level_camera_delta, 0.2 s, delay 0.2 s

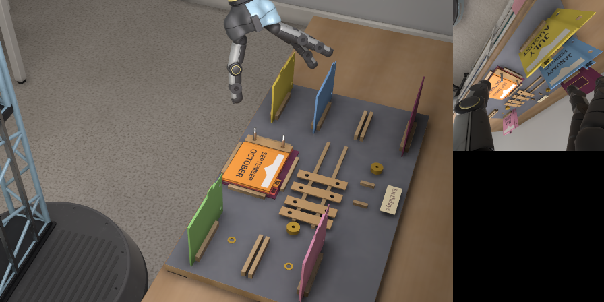R 92 846 1171, 36 89 -27, 91 -28 30, 152, tips 0 -89 177, 30 125 157, 0 91 178, -30 124 157. Camera 1002, -1 67 74, 100 1 0

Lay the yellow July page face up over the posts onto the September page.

R501492528479472491500t500496499i500500500m500500500
